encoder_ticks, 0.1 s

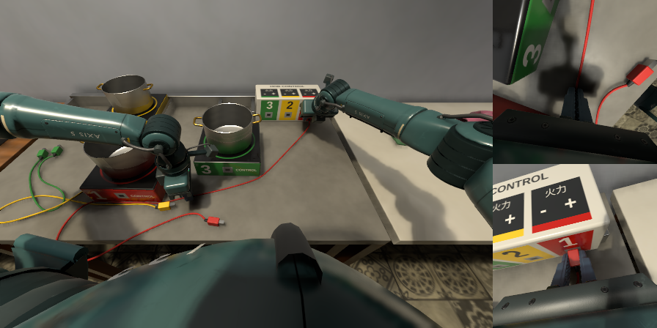R joints 82 12 -95 47 -112 45 34, 737 -98 34, 62 12 -77, 20 -98 0, 18. L joints 98 59 -116 130 -99 73 5, 336 222 12, 0 0 -100, -91 -41 0, 3. Torso joints 318. Base. Head 11 49. Camera 106 15 443, 65 13 -75, 20 -98 0
2982,2189,965,2581,772,2558,2434,18,3167,2719,733,3524,926,2883,2105,3,318,0,0,2048,2178,2603

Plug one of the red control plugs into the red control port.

2982,2194,963,2591,763,2550,2446,0,3165,2719,731,3526,928,2882,2104,0,318,0,0,2048,2178,2603
